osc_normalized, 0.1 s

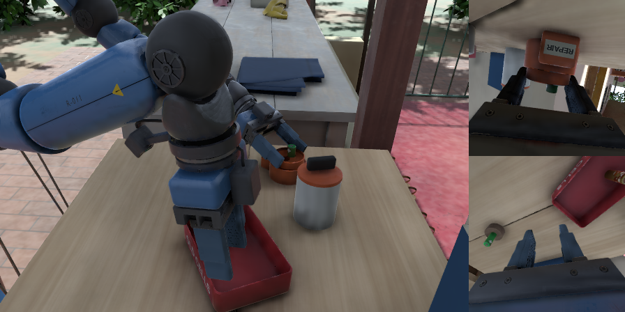R 505 -479 138, 14 -7 -99, 44 90 0, 42. L 677 -128 53, 54 -75 -39, 81 59 0, 65. Base. Camera 466 -805 457, 12 85 -51, 99 -14 1

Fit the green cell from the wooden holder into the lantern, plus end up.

[-0.012, -0.062, -0.006, -0.051, 0.037, 0.316, 0.11, 0.000, 0.000, 0.000, 0.000, 0.000, 0.000, -0.17, 0.000, 0.000, 0.000]
